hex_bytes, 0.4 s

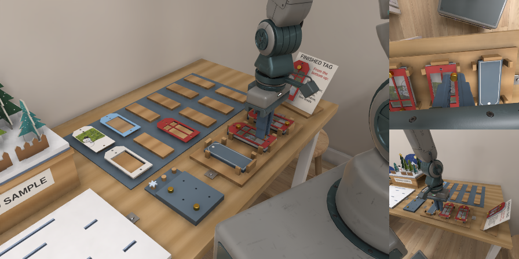R 161 431 602, 0 100 0, -65 0 -76, 11. Base. Camera 496, 0 58 82, 100 -1 0

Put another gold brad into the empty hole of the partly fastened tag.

82B70B8577F87FE7F0FFF800800800
